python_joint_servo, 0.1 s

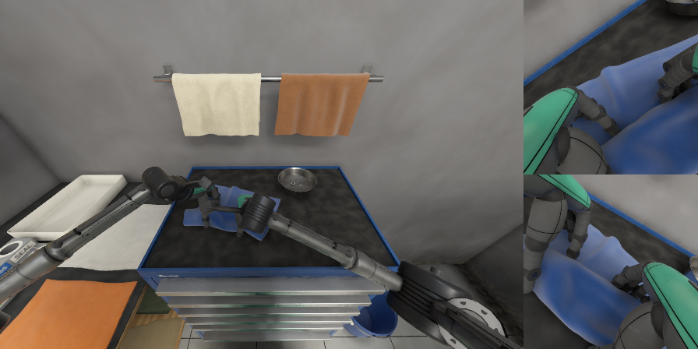R joints 41 18 -62 111 11 -83 70, 444 66 130, 7 22 -97, 100 3 8, 72, tips 15 4 124, 21 91 125, 4 92 125, -13 91 122, -28 93 108. L joints 34 49 -39 111 50 -66 37, 488 158 129, -9 -21 -97, -98 18 5, 77, tips 15 13 123, 21 -54 125, 5 -105 125, -12 -105 122, -28 -104 102. Torso joints 360. Base. Head 0 36. Camera 100 0 579, 79 0 -61, 0 -100 0
right.servo_j([0.714, 0.319, -1.088, 1.931, 0.185, -1.454, 1.226])
right.gripper.move(0.072)
right.move_thumb(0.015, 0.004, 0.124)
right.move_index(0.021, 0.091, 0.125)
right.move_middle(0.004, 0.092, 0.125)
right.move_ring(-0.013, 0.091, 0.122)
right.move_little(-0.028, 0.093, 0.108)
left.servo_j([0.592, 0.863, -0.689, 1.932, 0.865, -1.155, 0.650])
left.gripper.move(0.077)
left.move_thumb(0.015, 0.013, 0.123)
left.move_index(0.021, -0.054, 0.125)
left.move_middle(0.005, -0.105, 0.125)
left.move_ring(-0.012, -0.105, 0.122)
left.move_little(-0.028, -0.104, 0.102)
torso.move(0.360)
base.move(0.000, 0.000, 0.000)
head.move(-0.001, 0.629)

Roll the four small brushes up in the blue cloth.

right.servo_j([0.708, 0.317, -1.096, 1.944, 0.164, -1.466, 1.241])
right.gripper.move(0.059)
right.move_thumb(0.015, 0.017, 0.124)
right.move_index(0.021, 0.086, 0.125)
right.move_middle(0.004, 0.090, 0.125)
right.move_ring(-0.013, 0.087, 0.122)
right.move_little(-0.027, 0.088, 0.109)
left.servo_j([0.595, 0.858, -0.692, 1.922, 0.872, -1.161, 0.645])
left.gripper.move(0.076)
left.move_thumb(0.015, 0.012, 0.123)
left.move_middle(0.005, -0.103, 0.125)
left.move_ring(-0.013, -0.106, 0.122)
left.move_little(-0.028, -0.105, 0.103)
head.move(-0.003, 0.629)
